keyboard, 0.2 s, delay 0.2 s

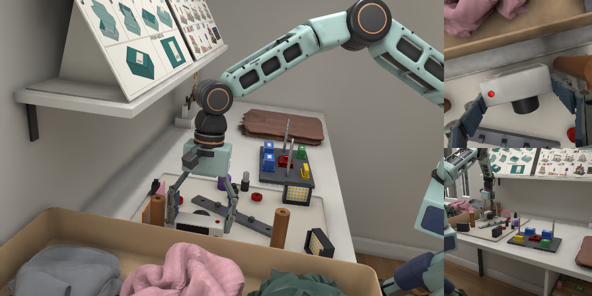R -5 474 707, -2 99 -11, -99 0 15, 107. Base. Camera 530, 3 38 92, 100 -9 0

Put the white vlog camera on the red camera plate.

> d4 r24 w3 e1 x12
